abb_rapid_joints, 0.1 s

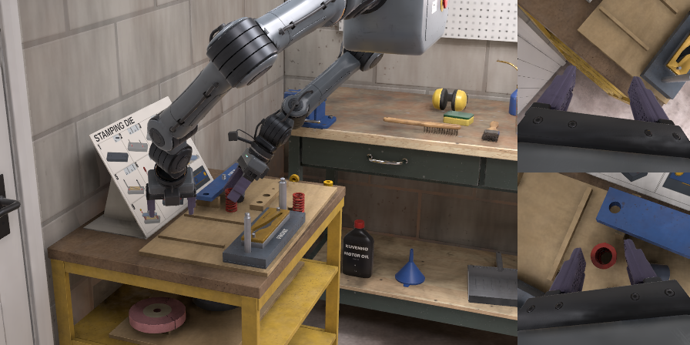R joints 28 35 -79 88 -7 -34 -123, 450 -78 905, 49 34 -80, 56 -83 0, 56. L joints 49 75 -92 103 -24 5 -130, 411 329 1020, 30 -49 -82, -85 -52 0, 76. Torso joints 671. Base. Camera -415 1792 1710, 36 -87 -34, -92 -38 -1
T_ROB_R: MoveAbsJ [27.7,34.8,-78.7,88.2,-6.7,-33.6,-122.6], vmax, fine, tool0;
T_ROB_R: g_MoveTo 56.2;
T_ROB_L: MoveAbsJ [49.4,75.3,-91.8,102.8,-23.8,4.6,-130.3], vmax, fine, tool0;
T_ROB_L: g_MoveTo 75.7;
Set_torso [670.9];
Set_base [0.0,0.0,0.0];

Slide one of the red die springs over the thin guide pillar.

T_ROB_R: MoveAbsJ [27.7,34.8,-78.7,88.2,-6.8,-33.6,-122.6], vmax, fine, tool0;
T_ROB_R: g_MoveTo 16.2;
Set_base [-0.1,0.0,0.0];
